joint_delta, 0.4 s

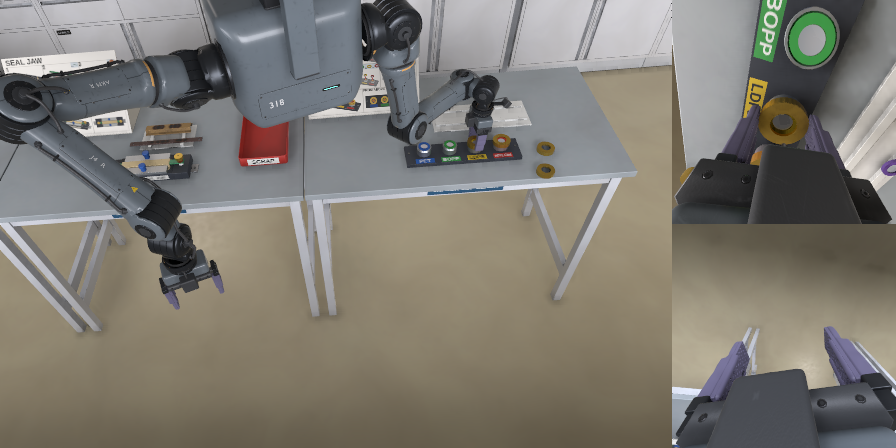R joints -40 122 7 130 -47 -2 142, 322 -382 258, 0 0 -100, 0 -100 0, 94. L joints 0 5 117 86 -75 -92 -146, -44 607 51, 0 -1 -100, -97 24 0, 56. Torso joints 629. Base. Camera 1060 -261 1265, -61 19 -77, 37 93 -6

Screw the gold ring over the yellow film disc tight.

L501498499503512500514511 B500500500
